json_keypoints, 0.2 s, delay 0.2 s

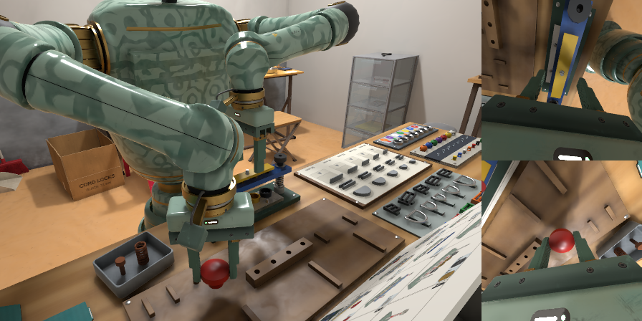R 563 -208 860, -1 0 -100, -54 -84 1, 42. L 409 -14 925, 1 0 -100, -100 3 -1, 60. Base. Camera 857 -382 1199, -71 55 -43, 62 78 -2
{"right": {"points": [564.4, -208.0, 979.8, 579.5, -181.9, 859.5, 545.8, -234.4, 860.1]}, "left": {"points": [407.9, -14.1, 1045.2, 368.6, -12.7, 924.9, 448.8, -15.2, 925.5]}, "base": [0.0, 0.0, 0.000]}

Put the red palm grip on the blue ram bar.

{"right": {"points": [537.1, -174.5, 1063.1, 545.7, -150.4, 943.0, 525.7, -199.0, 943.3]}, "left": {"points": [401.6, 51.9, 1100.1, 362.2, 53.3, 979.8, 442.5, 50.8, 980.4]}, "base": [0.0, 0.1, 0.000]}
